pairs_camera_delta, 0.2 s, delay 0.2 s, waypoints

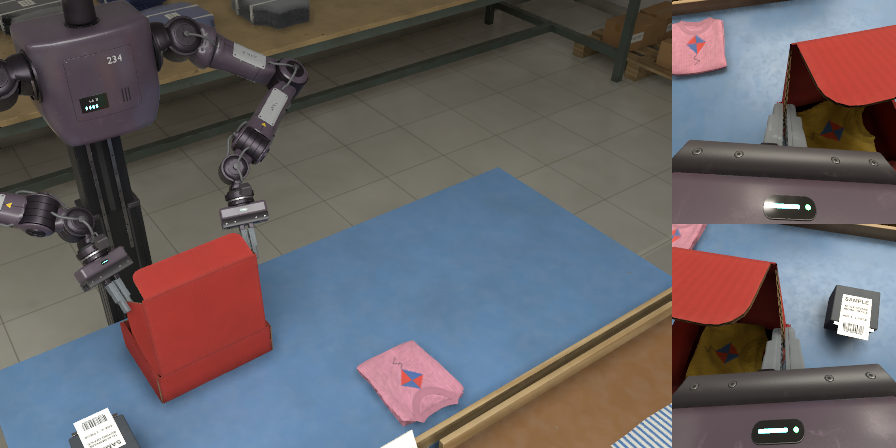R -456 179 1598, 52 85 8, -63 45 -63, 3. L -198 72 1736, 23 97 -8, -95 21 -22, 3. Base. Camera 1350, -1 -80 -60

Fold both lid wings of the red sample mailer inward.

R: position x=+2 y=-3 z=+9 rotation rx=-1.1 ry=+5.0 rz=+2.1 grip=+2 | L: position x=-9 y=+1 z=+3 rotation rx=-1.9 ry=-3.6 rz=-3.5 grip=+1 | base forward=+0 left=+0 turn_left=+0.0
